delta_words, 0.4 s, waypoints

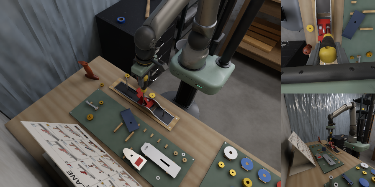R 29 614 495, 1 100 -1, -58 0 -81, 31. Base. Camera 1639, 2 82 57, 100 -3 0

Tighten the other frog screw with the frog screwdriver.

R right 3 down 3 near 2 tipaway 1 tipleft 1 close 9 B500500500
